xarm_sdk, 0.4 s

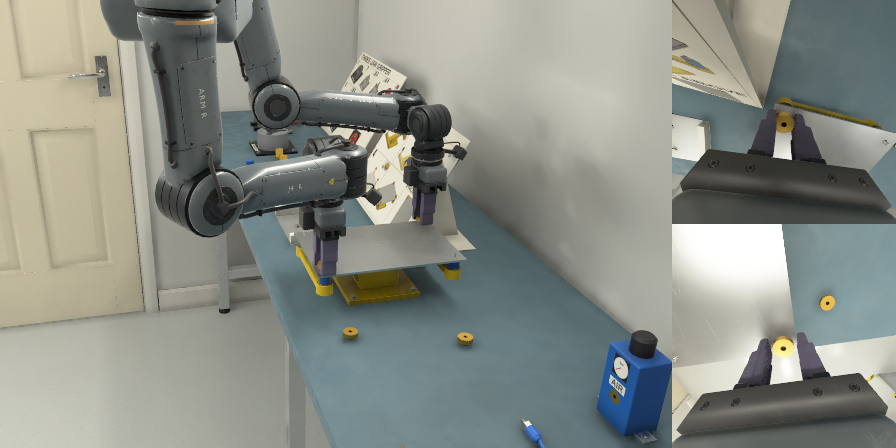R 219 34 113, 0 0 -100, 29 -96 0, 37. L 429 265 113, 0 0 -100, 35 -94 0, 24. Base. Camera 221 -1138 708, 1 92 -40, 100 -1 2
right.set_servo_cartesian([219.4, 34.3, 112.8, 180.0, -0.1, 17.0])
right.set_gripper_position(334)
left.set_servo_cartesian([429.0, 264.7, 113.4, 179.9, 0.1, 20.4])
left.set_gripper_position(219)
base.move(0.0, 0.0, 0.0)

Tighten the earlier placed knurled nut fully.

right.set_servo_cartesian([219.0, 35.1, 112.5, 180.0, 0.0, 46.7])
right.set_gripper_position(0)
left.set_servo_cartesian([428.9, 264.8, 112.3, 179.9, 0.1, -28.2])
left.set_gripper_position(336)
base.move(0.0, 0.1, 0.0)
